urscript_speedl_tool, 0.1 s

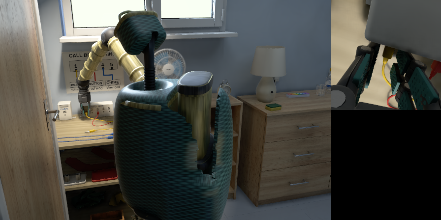R -562 653 1892, -1 100 1, 97 0 23, 27. Base. Camera 707, 0 32 95, 100 1 0

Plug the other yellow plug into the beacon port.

speedl(in_tool([-0.066, 0.009, -0.084, 0.07, 0.10, -0.26]), a=5)
rq_move(193)
set_base([0.000, 0.000, 0.00])
